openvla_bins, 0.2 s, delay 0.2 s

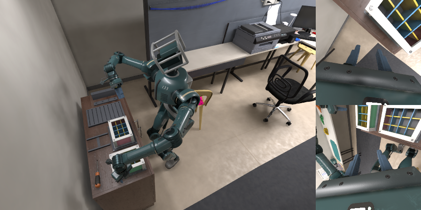R -255 -57 1167, 34 93 14, -54 7 84, 46. L -197 432 999, 1 69 73, 65 -56 52, 44. Base. Camera 1975, -1 -69 -72

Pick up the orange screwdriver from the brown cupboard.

128 128 128 128 128 128 107 128 128 128 128 128 128 101 128 154 111
